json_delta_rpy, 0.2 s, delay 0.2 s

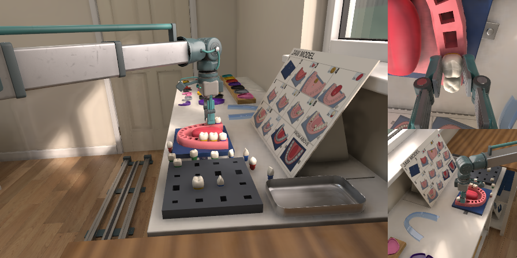R 594 -621 58, 0 1 -100, 98 19 0, 24. Base. Camera -227 -573 338, 93 1 -36, -1 -100 -6

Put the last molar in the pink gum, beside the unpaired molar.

{"arm": {"position": {"x": 0.0, "y": 0.1, "z": 11.5}, "grip": 0.40}}
